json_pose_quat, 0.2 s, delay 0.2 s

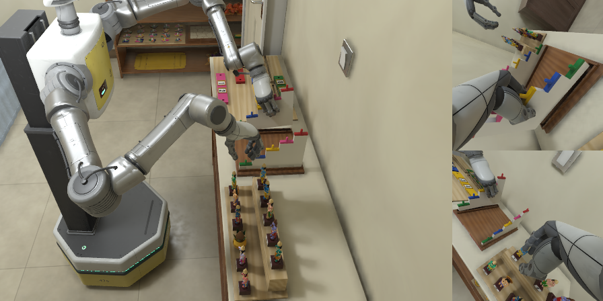R 631 -337 236, 0 0 -100, 90 44 0, 28, tips 15 29 134, 25 72 135, 6 73 135, -11 73 131. L 745 28 121, 49 2 -87, -3 100 0, 6, tips 16 -37 135, 24 -59 136, 7 -59 136, -11 -56 132. Base. Camera 605 -1190 1045, -2 73 -68, 100 4 1
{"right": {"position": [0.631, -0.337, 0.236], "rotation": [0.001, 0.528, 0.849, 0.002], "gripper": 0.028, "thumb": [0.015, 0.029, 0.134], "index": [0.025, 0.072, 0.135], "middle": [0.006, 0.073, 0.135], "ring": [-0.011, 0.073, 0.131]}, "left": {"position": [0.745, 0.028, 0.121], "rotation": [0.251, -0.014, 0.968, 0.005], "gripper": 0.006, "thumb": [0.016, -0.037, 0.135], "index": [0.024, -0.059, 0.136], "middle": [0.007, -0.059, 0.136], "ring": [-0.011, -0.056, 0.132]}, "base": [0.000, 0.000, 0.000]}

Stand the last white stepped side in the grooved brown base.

{"right": {"position": [0.631, -0.338, 0.236], "index": [0.025, 0.073, 0.135], "middle": [0.007, 0.073, 0.135], "ring": [-0.011, 0.074, 0.131]}, "left": {"position": [0.746, 0.027, 0.120], "rotation": [0.246, -0.013, 0.969, 0.009], "gripper": 0.000, "thumb": [0.019, -0.056, 0.129], "index": [0.022, -0.045, 0.131], "middle": [0.007, -0.058, 0.135], "ring": [-0.011, -0.052, 0.130]}}
